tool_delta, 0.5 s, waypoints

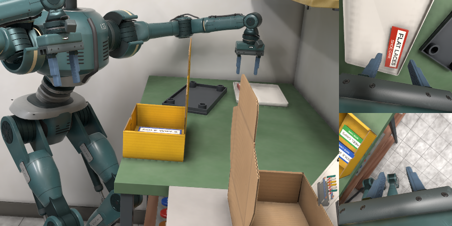R -253 301 1137, 19 97 -16, -66 0 -75, 49. L 341 403 1809, 0 100 4, -100 0 -1, 62. Base. Camera 1293, 2 32 95, 100 -5 0

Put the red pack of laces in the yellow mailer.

R500500500 L497498569502499500497 B500500500
